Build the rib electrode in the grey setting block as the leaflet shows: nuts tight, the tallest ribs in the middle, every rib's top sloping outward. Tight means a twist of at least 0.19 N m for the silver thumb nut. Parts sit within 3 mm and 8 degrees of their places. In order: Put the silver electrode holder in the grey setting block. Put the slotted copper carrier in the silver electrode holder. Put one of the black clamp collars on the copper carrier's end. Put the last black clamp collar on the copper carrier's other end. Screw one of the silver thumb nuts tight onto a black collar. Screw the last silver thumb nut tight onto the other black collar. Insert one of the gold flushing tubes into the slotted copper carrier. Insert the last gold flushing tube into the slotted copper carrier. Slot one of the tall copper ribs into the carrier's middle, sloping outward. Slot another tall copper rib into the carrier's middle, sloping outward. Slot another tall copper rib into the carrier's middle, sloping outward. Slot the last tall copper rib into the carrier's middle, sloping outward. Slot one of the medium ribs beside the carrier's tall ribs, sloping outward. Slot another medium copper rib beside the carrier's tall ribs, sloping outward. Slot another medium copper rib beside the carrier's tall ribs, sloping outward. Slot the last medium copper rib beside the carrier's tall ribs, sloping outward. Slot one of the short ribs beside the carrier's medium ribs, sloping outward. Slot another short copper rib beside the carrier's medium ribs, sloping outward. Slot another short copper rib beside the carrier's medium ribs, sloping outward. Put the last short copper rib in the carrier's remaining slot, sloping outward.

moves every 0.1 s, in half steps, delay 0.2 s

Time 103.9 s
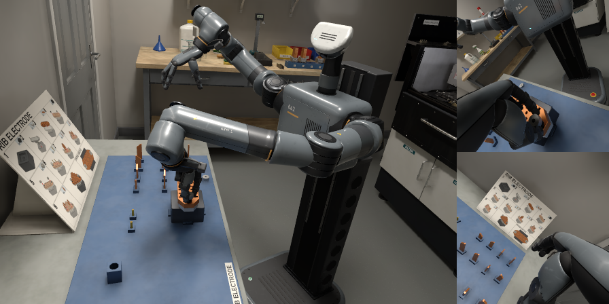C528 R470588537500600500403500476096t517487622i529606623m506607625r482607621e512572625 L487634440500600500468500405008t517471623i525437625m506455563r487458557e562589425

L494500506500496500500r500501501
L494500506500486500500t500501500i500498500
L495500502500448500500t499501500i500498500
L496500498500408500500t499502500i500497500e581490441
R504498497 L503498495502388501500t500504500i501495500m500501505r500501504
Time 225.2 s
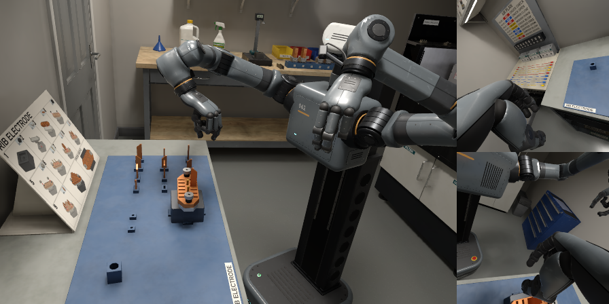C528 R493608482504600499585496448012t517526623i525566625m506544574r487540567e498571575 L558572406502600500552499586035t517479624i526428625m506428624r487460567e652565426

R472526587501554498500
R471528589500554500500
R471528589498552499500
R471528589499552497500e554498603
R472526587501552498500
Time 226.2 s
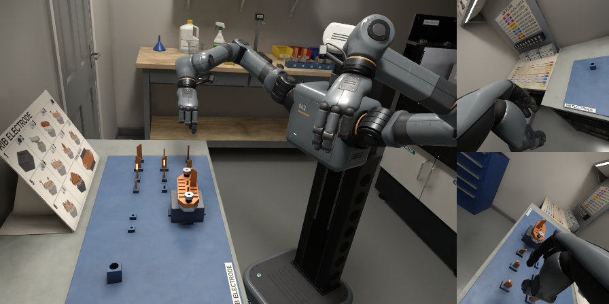C528 R477626531502600493498493400012t517526623i525566625m506544574r487540567e522573631 L558571406502600500552499586035t517479624i526428625m506428624r487460567e652565426

R493570521500514500500
R498564508
R498552504
R499530502
hold
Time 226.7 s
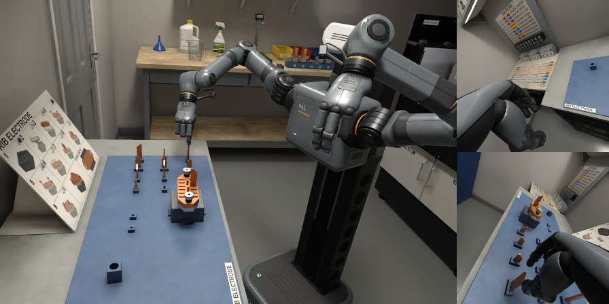C528 R476641535502600493489493401012t517526623i525566625m506544574r487540567e525575634 L558572406502600500551499586035t517479624i526428625m506428624r487460567e652565426

hold
hold
R501514498t500505500i500494500
R499526497
R501520498i500494500
Ri500494500
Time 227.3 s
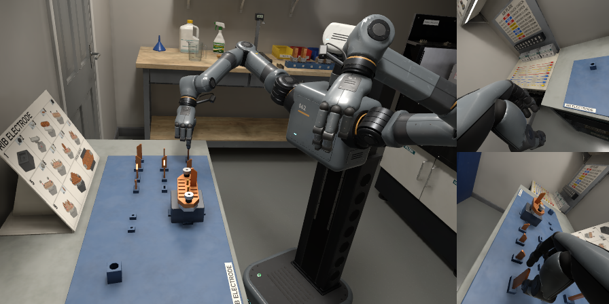C528 R476644535502600493489493401009t517529623i525564625m506544574r487540567e524576633 L558572406502600500551499586035t517479624i526428625m506428624r487460567e652565426

Ri500496498
R500498500t501507498i500493497m500500498r500500498
R500488500t501510497i499492496m500500497r500500497
R498476499
R500470500m500500497r500500497
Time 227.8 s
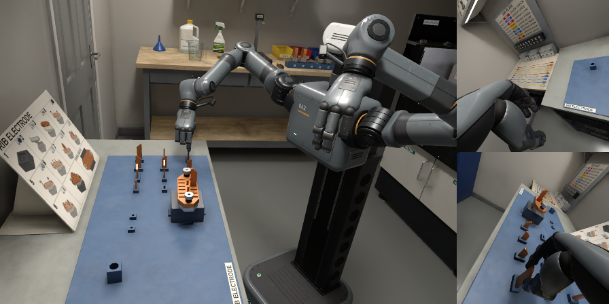C528 R476645535502600493489493401005t516530624i525559625m506544573r487540566e524576633 L558572406502600500551499586035t517479624i526428625m506428624r487460567e652565426

R500474500t502509498m500500497r500500497
R501484498m500500497
R500494500m500500497r500500497
hold
Rt503509498i499491498m500500497r500500497
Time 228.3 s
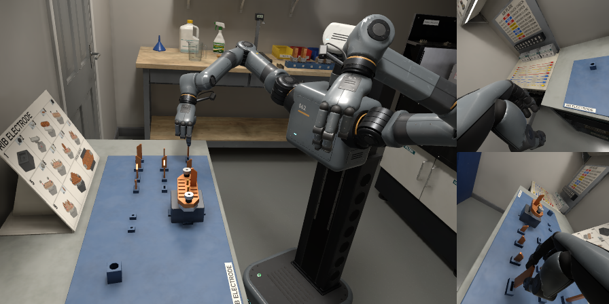C528 R476640535502600493489493401004t516531623i525560624m506544569r487540561e525575634 L558572406502600500551499586035t517479624i526428625m506428624r487460567e652565426

R501494498500502500500
R502466492500506500500i499491497m500500497r500501498
R503438481500510500500
R507426461502522501500
R510430442502532501500m500501499r500501499
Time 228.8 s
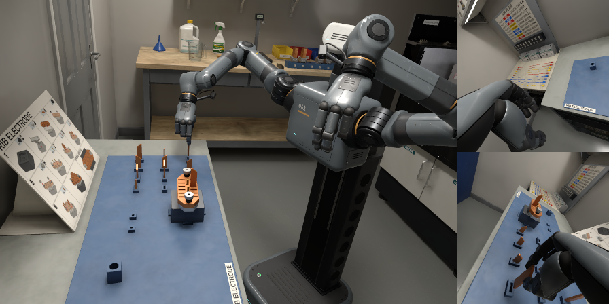C528 R476633533502600493485493401004t516531623i525559625m506544564r487541558e526574634 L558572406502600500552499586035t517479624i526428625m506428624r487460567e652565426

R512440425500542500500
R515450415500548500500e458488460
R515460411500552500500
R515466408499552502500
R517472407500552500500
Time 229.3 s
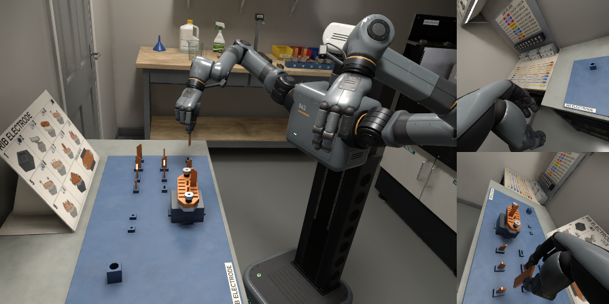C528 R479618516499600494452495412005t516531623i525559625m506545563r487542557e516572625 L558571406502600500551499586035t517479624i526428625m506428624r487460567e652565426

R516472409500554500500
R515472408500554500500e452472382
R516472406500552500500e465468373
R517470407500552500500e478468366
R516472409500552500500e493470363
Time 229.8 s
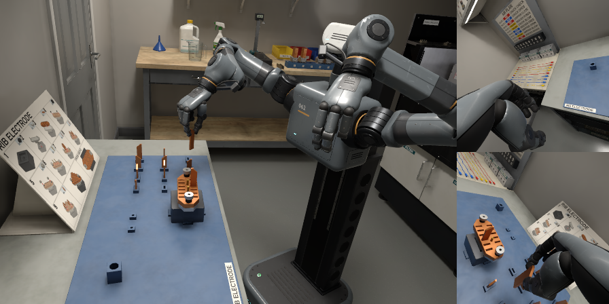C528 R483611491497600496417495445005t516531623i525559625m506545563r487542557e502566596 L558572406502600500551499586035t517479624i526428625m506428624r487460567e652565426

R515472411500552500500
R515476411500552500500
R515486411500550500500
R515502415500548500500
R513528437500538500500
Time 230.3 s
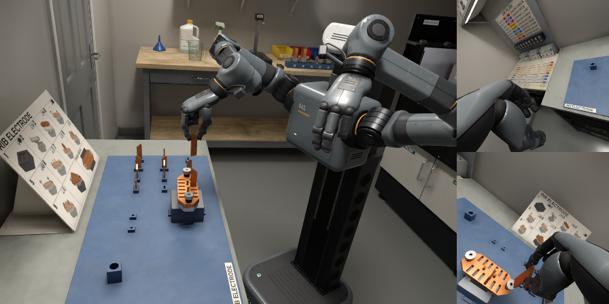C528 R487604466497600498400497491005t516531623i525559625m506545563r487542557e505560559 L558572406502600500551499586035t517479624i526428625m506428624r487460567e652565426

R508552459499524502500e522518437
R502560479499512502500
R500558491499506502500
R501554498
R501546498
